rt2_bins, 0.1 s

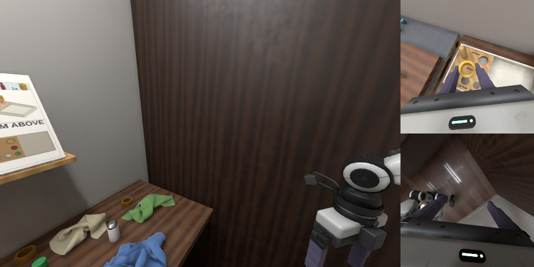R 325 -391 958, 0 0 -100, -1 -100 0, 128. L 144 786 965, 14 55 -82, 97 -24 0, 49. Base. Head -14 14. Camera 160 -23 1356, 94 -24 -25, -25 -97 0

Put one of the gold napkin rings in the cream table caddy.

0 129 128 128 128 128 130 0 126 129 128 128 128 128 196 128 128 128 128 128
